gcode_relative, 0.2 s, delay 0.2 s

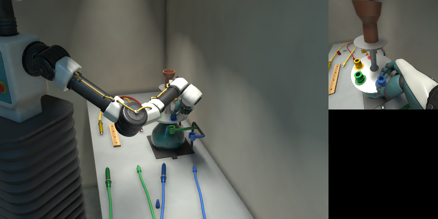R 475 -424 222, -5 54 -84, 100 8 -1, 27, tips 16 26 124, 24 68 125, 6 68 125, -10 40 66, -22 40 58. Base. Camera -749 -1050 922, 78 44 -44, 49 -87 1

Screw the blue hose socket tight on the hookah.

G91 G1 X-0.5 Y0.3 Z0.4 A-0.1 B0.1 C0.4 S26.5
